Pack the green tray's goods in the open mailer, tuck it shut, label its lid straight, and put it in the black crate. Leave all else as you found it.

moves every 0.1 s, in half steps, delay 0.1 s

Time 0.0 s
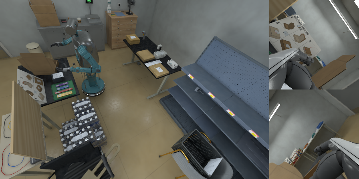C551 R235784654496488401401512502096t515488623i521606624m504606625e318760732 L296786549414487549550497586096t515512623i521394624m504394625e420791559

hold
R500494500e495488504 L500494500
R500478500e488466509 L500478500e502482495
R502462499e483446511 L501462502e502468493
R503454501e483438511 L501454502e502460495
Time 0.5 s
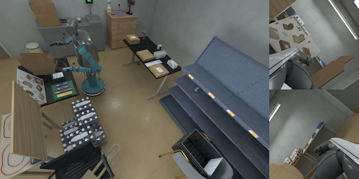C551 R235781654496488401401512502096t515488623i521606624m504606625e317756733 L296783549414487550550497586096t515512623i521394624m504394625e420789558

R501456502e484440508 L500456500e500460496
R498464501e483448505 L499466498e500462496
R499482498e484464504 L499482498e500476496
Re490484502 Le500492496
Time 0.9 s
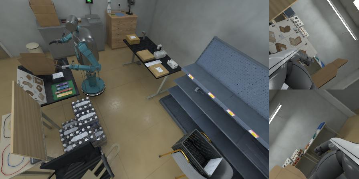C551 R235772654496488401401512502096t515488623i521606624m504606625e313742735 L296774549414487550550497586096t515512623i521394624m504394625e420780557

hold
hold
hold
hold
B498496500
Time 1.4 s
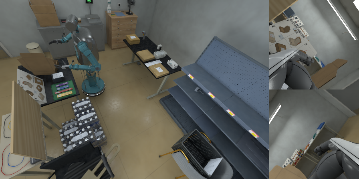C551 R235773654496488401401512503096t515488623i521606624m504606625e313742735 L296774549414487550550497586096t515512623i521394624m504394625e420780557

B492485501
B484471502
B478460502
B475454502
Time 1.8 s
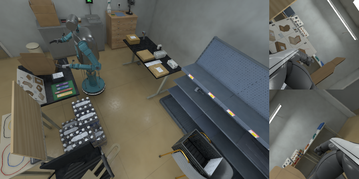C551 R235772660496489401401512502096t515488623i521606624m504606625e312742742 L296775555414487549550497586096t515512623i521394624m504394625e420780564

B476454502
B479460502
B484470502
B491484501
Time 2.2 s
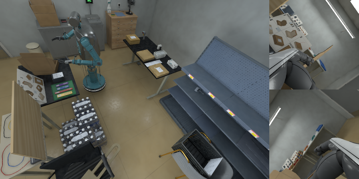C551 R234773685497488401401512502096t515488623i521606624m504606625e311742767 L296774580414487549549497587096t515512623i521394624m504394625e420780590

hold
hold
hold
R499500503
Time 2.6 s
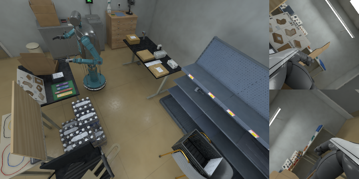C551 R234773687497488401401512501096t515488623i521606624m504606625e311742768 L296774582414487548549497587096t515512623i521394624m504394625e420780591

hold
hold
hold
Lm500501500
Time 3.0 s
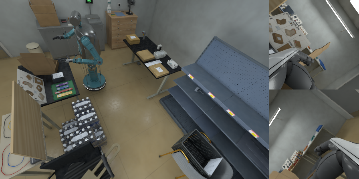C551 R234773687497488401401512501096t515488623i521606624m504606625e311742768 L296774582414487549549497587096t515512623i521394624m504394625e420780591

Li498500500m500515500
Li496500500m500547485
Li495500500m501554465
Lm502540454
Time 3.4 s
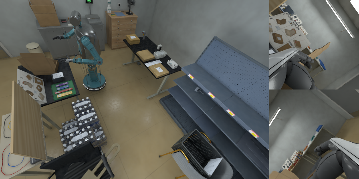C551 R234773687497488401401512501096t515488623i521606624m504606625e311742768 L296774582414487549549497587085t515512623i518395624m504429618e420780591

Li498500500m502517465
hold
hold
hold
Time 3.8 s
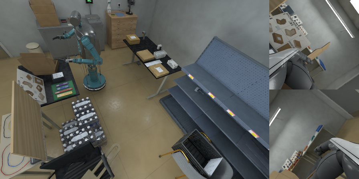C551 R234773687497488401401512501096t515488623i521606624m504606625e311742768 L296774582414487549549497587072t515512623i516395624m506456575e420780591

R490506474524510516500t500505501i500495501m500494500 L507514474501490491500t500495501i500505501
R477514447549520532500t500511501i500489501m500489500 L511528446499480481500t500489501i500511501
R474516433560520537500t500511501i500488501m500488500 L516534431499476477500t500488501i500512501
R477520430565516535500t500512500i500489500m500488500 L516532427499476477500t500487500i500513500
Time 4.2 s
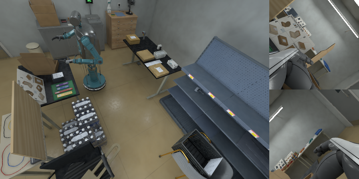C551 R231775680488509401401496511086t515496624i521597626m504598625e315753763 L298778574409495541541493591059t515504624i516404625m506457575e420780597

R478524427568510531500t500512500i500489500m500488500 L515532428499474477500t500488500i500513500
R479526424569504529500t500512500i500489500m500488500 L515534430499474477500t500488500i500512500
R482528421569496527500t500512500i500489500m500488500 L513536430501474476500t500494500i500506500m500500499
R486528420569488527500t500506500i500494500m500493500e424516461 L512536431501474474500t501481498i501517498m500500497
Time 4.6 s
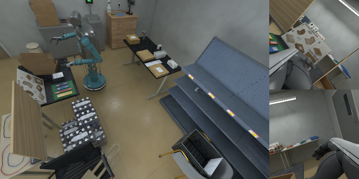C551 R226781666477546414405471510061t515509624i521584626m504585625e314765754 L301785560404509526525489596039t515491624i516418625m506457575e417781604

R488530421568480525500t500509499i500494499m500497499e406494468 L511534429501474474500t500498500i500501500m500499500e451514528
R491532422564474522500t500499500i500498500m500498500e397482467 L513532428499474477500t500491499i500509499m500499500e458514508
R495534422562466521500t500503500i500497500m500497500 L516528427499474477500t499506501i499493501m500500502e466514490
R498534423558460522500t501510499i500493499m500496500 L518524424500476478500e472514477
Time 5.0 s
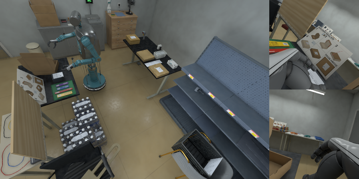C551 R223789650475577442413456479044t515518624i521576625m504578625e296766745 L303793544404526508504486599026t515481624i516426625m506456573e408784609

R498534428554456524500t502527494i499482496m500491498 L517520422500476478500e475512465
R500534429551452525500t500501500i500499500m500499500 L517520422500476478500t500502500e478510455
R503534430549448526500t499491502i500507502 L516520425500476478500e480510450
R503534432544446526500i501510502 L514522426500476478500e479508446
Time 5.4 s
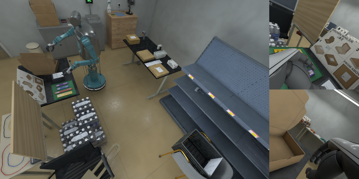C551 R223797635473591469434459437019t516533622i520565623m504571624e277761734 L307798528409541491484486598032t515485625i515421625m506457575e403786602

R502532435541446527500 L512530431499476477500e473506446
R499530438538444530500t500498500 L504540440501474474500e466504451
R500530440536444531500 L491554467500474472500e456506466
R500528444534442532500 L479566491500476472500e451506479
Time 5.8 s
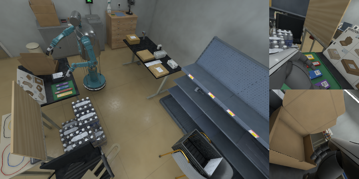C551 R223804622462591485474474407039t515520625i521574625m504574625e266755721 L310806512420555476465490593032t515485625i515421625m506457575e398788591

R500528446532442533500 L476568499501478474500e450504477
R500524451530446531500 L481560495499478477500e453500469
R500516468519466521500 L491536493500486485500e469498476
hold
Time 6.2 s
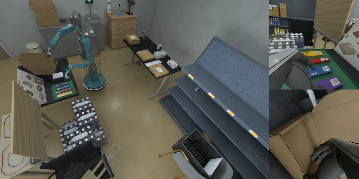C551 R222810610445582487521499402040t515520625i521575625m504574625e257747705 L306821510439570462447499585032t515485625i515421625m506457575e386788584

R500500500500498500500 L501500502
L501500502500500500500
R500500500
hold
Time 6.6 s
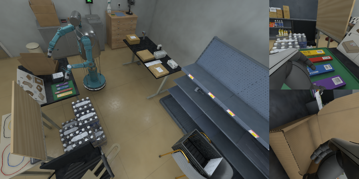C551 R222810609444582487523500403040t515520625i521575625m504574625e257747705 L307821509440571462446500584032t515485625i515421625m506457575e386788584

R501502502t500504500i500497500m500498500 L497502497
R502516510t500506500i500495500m500495500 L485522489e493496472
R500530517i500495500 L475540480500502500500e487490451
R500534515t500505500i500495500m500495500 L480540482e488490458
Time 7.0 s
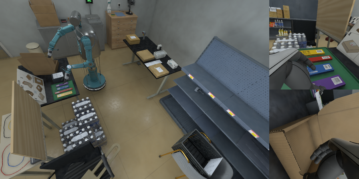C551 R222811610444582487523500403034t515523625i521572625m504572625e257747705 L305823508440570462447500584032t515485625i515421625m506457575e385788582

R498530507t500504500i500495500m500495500 L488530492e491494476
R501530502t500504500i500495500m500495500 L495522498e494498490
R502530499t500505500i500495500m500495500 L499520498e496500495
R500530500i500495500m500495500 L500518500
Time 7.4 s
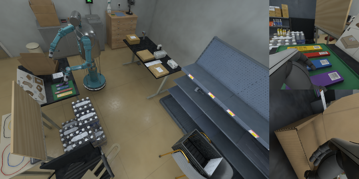C551 R222819612444582487523500403021t515529625i521565625m504565625e259751705 L302831506440570463447500585032t515485625i515421625m506457575e383786575

R500526500t500504500i500495500m500495500 L500518500
R500516500t500505500i500495500m500495500
R500506500t500505500i500494500m500501500 L500504500
Rt500505500i500494500
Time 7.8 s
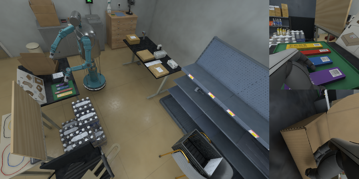C551 R222823612444582487523500403011t515533625i521560626m504560625e260753704 L302833506440570463447500585032t515485625i515421625m506457575e382787575

Rt500505500i500499500
Rt500505500
Rt500505500
Rt500507497i499492498m500497499
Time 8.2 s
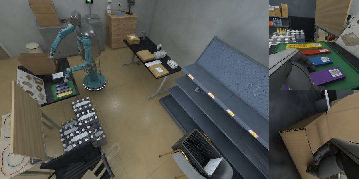C551 R222823612444582487523500403005t515540625i521557626m504562625e260753704 L302834506440570463447500585032t515485625i515421625m506457575e382787575

R500500500t502521490i498482493m500492497 L500504500
R500500500t504533481i498474487m500487494 L500506500
Rt505535479i498472486m501489495
Ri499472485 L500506500
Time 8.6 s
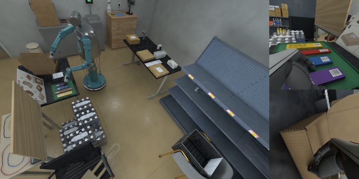C551 R222823612444582487523500403000t515543623i520555626m504556623e260753704 L302834506440570463447500585032t516486625i515421626m506457575e382786575

hold
hold
L500502500t499494500i499506500
L500500500t499488500i499511500
Li500512500
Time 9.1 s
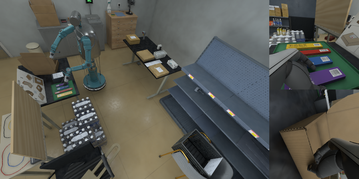C551 R222823612444582487523500403000t515544623i521555626m505556623e260753704 L302834506440570463447500585028t516483625i515423626m506457575e382787575

Lt500496499i501504499m500500499
Lt500493498i501507498m500500497
Li501507498
R504500499502502499500 Lt499497500i500503500m500500497
R520498501502514493500 L500494500m500500497
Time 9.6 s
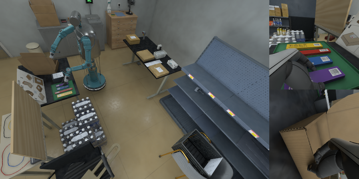C551 R222823612444582487523500403000t515544623i521555626m505556623e260753704 L302834506440570463447500585019t516476624i516430625m506456572e382787575

R536496503502526484500 L500486500m500500497
R541496505503532480500 L500480500t500495499i500505499m500500497
R540496504501532480500 L498478501499502498500
R541498505501532480500 L496476501500504500500
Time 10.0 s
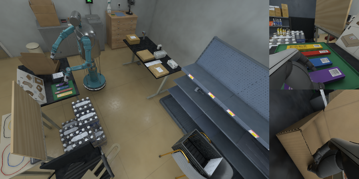C551 R229823613453588497505499400000t515544623i521554626m505556623e264759705 L302831506440571463447500585019t515477624i515429625m506456568e383787575

R540498508501532480500 L496472501500506500500
R538496509499532481500 L497470503500508500500
R537498507497532482500 L495468504500508500500
R538498504495532481500 L493468505500510500500
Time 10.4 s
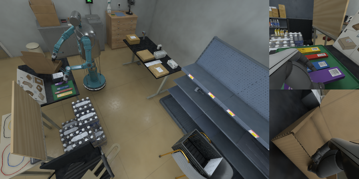C551 R238822615465594506481500402000t515543623i521554626m505557623e268763706 L301825507438571466451500587019t515477624i515430625m507456568e385786574

R537498502495532481500t507534480 L491466506499512498500e515494483
R539498500494532479500 L492468507499512498500e515494483
R542500497492532480500 L489470511500514500500e514494486
R545500493492532480500 L487472511500514500500e513494489
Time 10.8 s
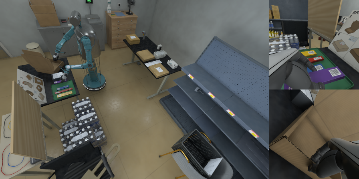C551 R247822615481598508459499409000t514543623i521553625m505557623e273768706 L299818508436571471459500591019t515477624i515430625m507456568e388785571

R546500491489530478500 L488474513500514500500e510496487
R548500485488530479500 L488478513500512500500e508496488
R545500484486530480500 L488480513500512500500
R548500479484530481500 L487480516500514500500t502495499
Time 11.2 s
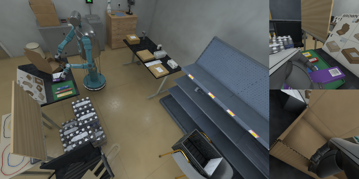C551 R256822613494600503442500419000t514543623i521553625m505558623e277772705 L297813511434571476467501594019t515477624i515430625m507456568e390784570

R547502477485530482500 L486482518500514500500
R548500475485530482500t510533480m499489495 L484484519500514500500
R547500473483530485500 L484488519500514500500
R547502471485532489500 L483490522500512500500
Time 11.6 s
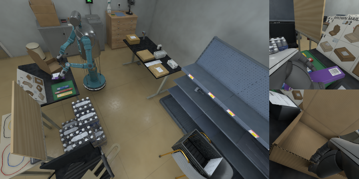C551 R268822607508599490424500436000t513543623i521553625m505558623e288780701 L293809515432571484478501597019t516477624i515429625m507456568e391783567

R547502471490534491500 L483490522500512500500
R545500472493536494500 L481490523500514500500
R542500475497534499500 L483492522500514500500
R526500485500522500500 L489496515t499495499
